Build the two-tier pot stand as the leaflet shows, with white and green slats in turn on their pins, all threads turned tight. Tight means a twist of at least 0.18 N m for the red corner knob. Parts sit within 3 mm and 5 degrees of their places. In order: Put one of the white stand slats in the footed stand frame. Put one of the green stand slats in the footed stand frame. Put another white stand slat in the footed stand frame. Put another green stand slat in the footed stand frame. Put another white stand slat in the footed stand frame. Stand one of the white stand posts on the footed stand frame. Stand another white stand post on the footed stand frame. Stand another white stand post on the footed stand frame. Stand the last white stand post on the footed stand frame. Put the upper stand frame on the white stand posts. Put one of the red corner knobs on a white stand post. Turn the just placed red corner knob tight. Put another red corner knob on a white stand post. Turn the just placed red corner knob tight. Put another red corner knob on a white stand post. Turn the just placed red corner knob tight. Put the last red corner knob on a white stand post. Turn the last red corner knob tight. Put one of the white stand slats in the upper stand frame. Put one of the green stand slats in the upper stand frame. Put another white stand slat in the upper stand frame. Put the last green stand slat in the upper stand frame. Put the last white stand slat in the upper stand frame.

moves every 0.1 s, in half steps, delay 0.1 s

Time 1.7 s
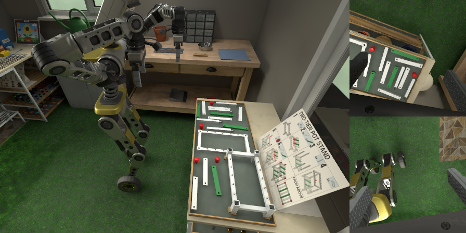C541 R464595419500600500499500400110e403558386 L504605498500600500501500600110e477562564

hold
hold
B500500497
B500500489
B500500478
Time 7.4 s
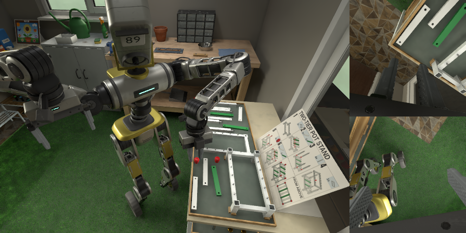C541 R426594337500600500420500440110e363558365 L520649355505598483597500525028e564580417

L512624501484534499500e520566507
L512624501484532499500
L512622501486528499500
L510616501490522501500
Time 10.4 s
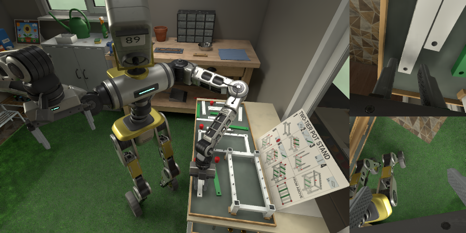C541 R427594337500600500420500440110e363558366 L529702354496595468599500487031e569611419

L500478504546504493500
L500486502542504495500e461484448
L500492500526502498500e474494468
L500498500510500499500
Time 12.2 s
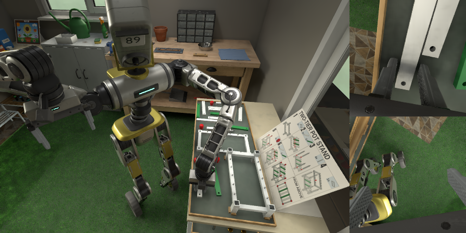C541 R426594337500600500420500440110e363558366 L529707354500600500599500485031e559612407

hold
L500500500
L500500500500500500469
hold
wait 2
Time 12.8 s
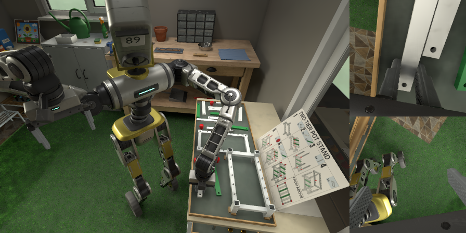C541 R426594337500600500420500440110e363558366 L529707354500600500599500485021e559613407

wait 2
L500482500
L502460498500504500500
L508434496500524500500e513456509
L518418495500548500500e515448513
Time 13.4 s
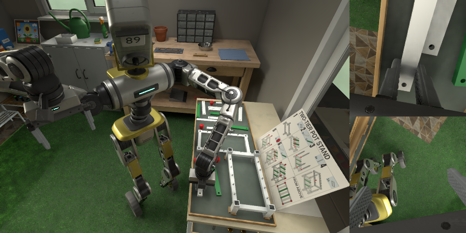C541 R426594337500600500420500440110e363558366 L529703354500600500599500484021e560610407

L537416490500568500500e517454519
L555426485502580500500e517466523
L569448482502586500500e515486521
L579466477500588500500e511498513
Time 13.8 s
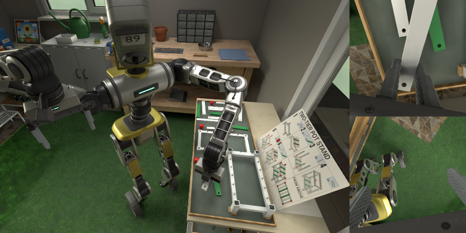C541 R426594337500600500420500440110e363558365 L536686352500600500581500441021e564601411

L585484477500590500500e506506508
L589498474500588500500
L592514472500584500500
L593526474500578498500
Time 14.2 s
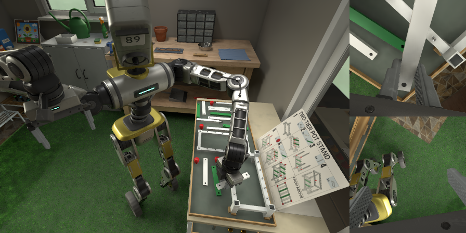C541 R426594337500600500420500440110e363558365 L554682347499600500529501404021e566602414

L571534480498554498500
L543534487498526498500
L520522495498510498500
L504508498500504498500
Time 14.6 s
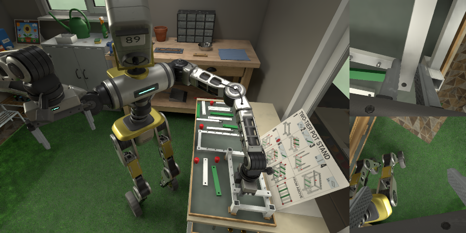C541 R427594337500600500420500440110e363558365 L570688342499600500489500401021e563610411

hold
hold
L500508500
L500516498
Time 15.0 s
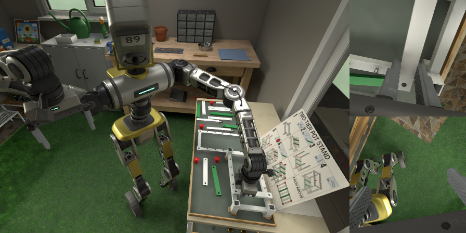C541 R426594337500600500420500440110e363558365 L570689342500600500487500401021e562611410

L498520498500502502500
L498518500
L500512500500500500500
hold
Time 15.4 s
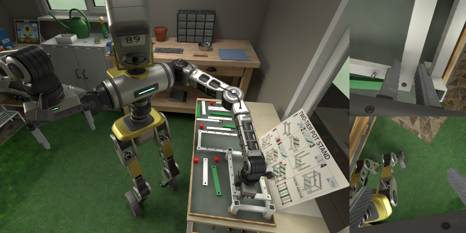C541 R426594336500600500420500440110e363558365 L570693342499600500486500401021e562614409

hold
hold
L500502500500500500510
hold
hold
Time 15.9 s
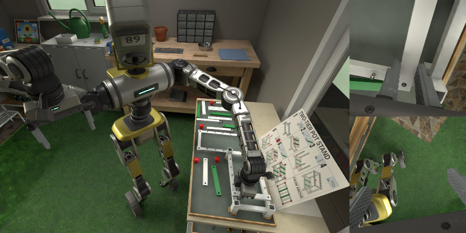C541 R426594337500600500420500440110e363558365 L570693342500600500487500401031e561614409

hold
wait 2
L498480500
L496462504500508500500e513470509
L481458517500534500500e521460521
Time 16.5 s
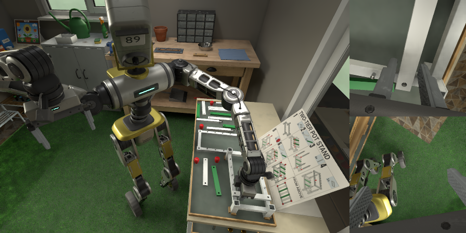C541 R427594336500600500420500440110e363558365 L570692342500600500487500401031e562613410

L464470534500562500500e528464532
L454484541500580500500
L455500543500588500500
L456512539500590500500
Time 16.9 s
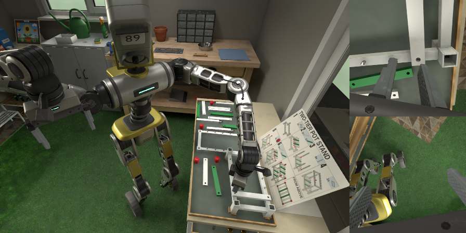C541 R426594337500600500420500440110e363557365 L563685348500600500449500414031e567606416

L458518537500592500500e513500521
L458530537502590502500e509506517
L462540534502584502500e505514510
L472546526500564500500e502518506
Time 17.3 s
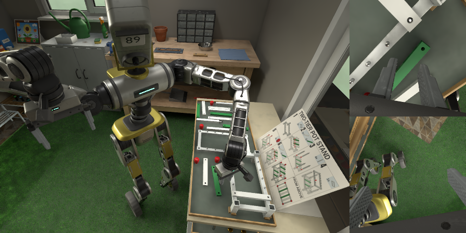C541 R426594337500600500420500440110e363558366 L554689356500600500406500466031e570606421

L485544515500540500500e498520498
L494528506500518500500
hold
hold
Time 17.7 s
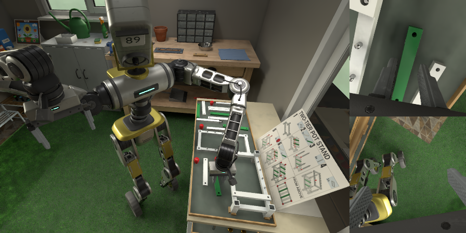C541 R427594337500600500420500440110e363558366 L550698360500600500400500499031e570610421

hold
hold
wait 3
L500518500
L500538500
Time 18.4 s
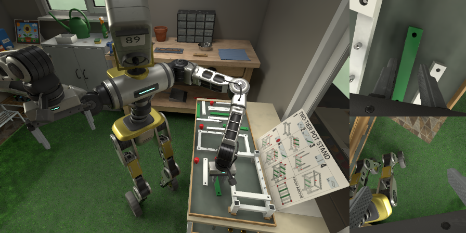C541 R426594337500600500420500440110e363558366 L550698360500600500400500499031e570610421

L500546500500502502500
L500540498
L500522500500500500500
L500508500
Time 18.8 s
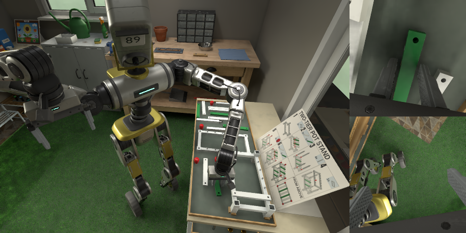C541 R427594337500600500420500440110e363558366 L550706360499600500400499500031e569615420

hold
hold
L500498500500500500469
hold
hold
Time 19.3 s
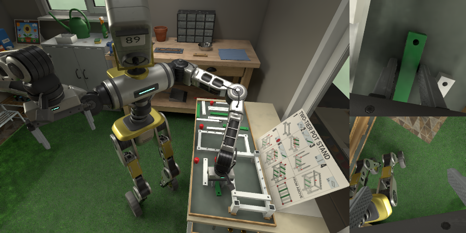C541 R426594337500600500420500440110e363558366 L550707360500600500400500499031e568616420

hold
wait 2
L496480500500498500500
L494454500500492500500
L498424498500468500500e510454507
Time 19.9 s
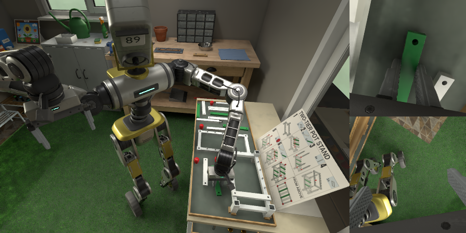C541 R427594336500600500420500440110e363558366 L550706360500600500400500499021e569615420

L508408494500442500500e511448509
L543416487500420500500e511456515
L581436481502406500500e507472514
L605456478502400502500e502486506
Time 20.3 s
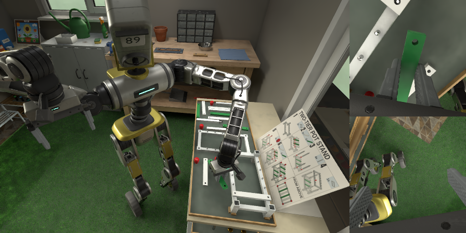C541 R426594337500600500420500440110e363558366 L553688359500600500408500461021e571605423

L611472477500400500500e500500496
L617494477500404498500e491516483
L617514477500414498500e480524467
L587530483500442500500
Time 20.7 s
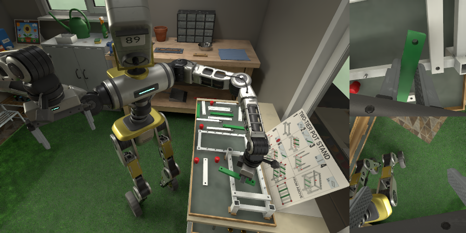C541 R426594337500600500420500440110e363558366 L577682354499600500459500409021e571605422

L549540489500470498500
L518532495500490498500
hold
hold
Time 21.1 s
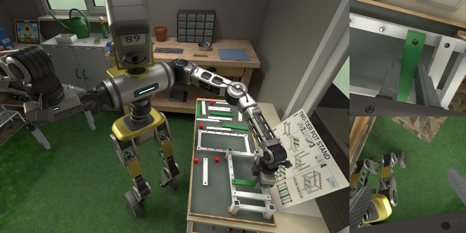C541 R426594336500600500420500440110e363558365 L590689351499600500488500401021e566611415

L500500500
hold
L500502500500500500500
L500508500
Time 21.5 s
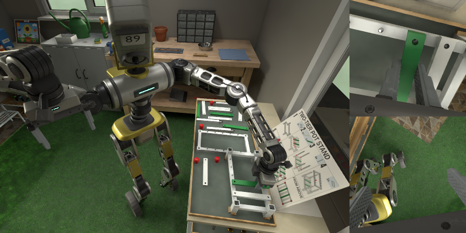C541 R426594337500600500420500440110e363558365 L590689351500600500487500401021e566612415

L500516502500502500500
L500520500
L500518500
L500512500500500498500
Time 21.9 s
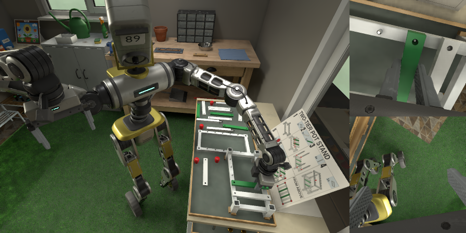C541 R426594337500600500420500440110e363558365 L590691351499600500486500401021e566613415

hold
hold
hold
L500502500500500500510
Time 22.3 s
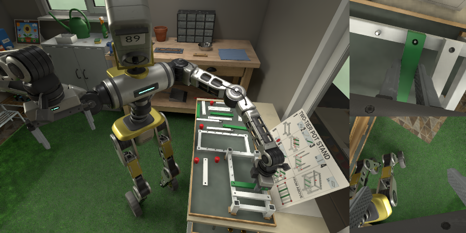C541 R426594337500600500420500440110e363558365 L590693351500600500486500401021e565614415

hold
hold
hold
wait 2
L500480500
